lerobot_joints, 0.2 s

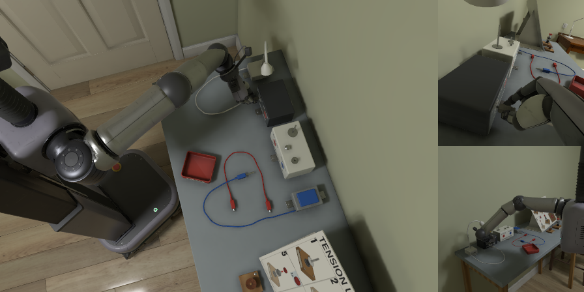R joints 100 8 26 59 98 80 7, 593 -250 47, 45 -38 -81, -64 -77 0, 0, tips 8 33 103, 13 50 106, 5 38 53, -9 36 47. Torso joints 741. Base. Camera 166 -579 1154, 19 25 -95, 71 -70 -4
{"j1.pos": 99.7, "j2.pos": 7.6, "j3.pos": 26.5, "j4.pos": 58.7, "j5.pos": 98.3, "j6.pos": 80.3, "j7.pos": 7.1, "grip.pos": 0, "thumb_x.pos": 7.8, "thumb_y.pos": 32.7, "thumb_z.pos": 102.8, "index_x.pos": 13.1, "index_y.pos": 49.7, "index_z.pos": 105.8, "middle_x.pos": 5.4, "middle_y.pos": 37.9, "middle_z.pos": 53.1, "ring_x.pos": -8.5, "ring_y.pos": 36.4, "ring_z.pos": 47.1, "t1.pos": 740.8, "forward.pos": 0.0, "left.pos": 0.0, "turn_left.pos": 0.0}

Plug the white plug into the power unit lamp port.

{"j1.pos": 98.3, "j2.pos": 7.1, "j3.pos": 26.6, "j4.pos": 55.4, "j5.pos": 98.2, "j6.pos": 80.4, "j7.pos": 5.7, "grip.pos": 1, "thumb_x.pos": 17.0, "thumb_y.pos": 62.6, "thumb_z.pos": 86.9, "index_x.pos": 20.4, "index_y.pos": 16.4, "index_z.pos": 85.6, "middle_x.pos": 5.4, "middle_y.pos": 37.9, "middle_z.pos": 53.5, "ring_x.pos": -8.5, "ring_y.pos": 36.5, "ring_z.pos": 47.0, "t1.pos": 740.7, "forward.pos": 0.1, "left.pos": 0.0, "turn_left.pos": 0.0}
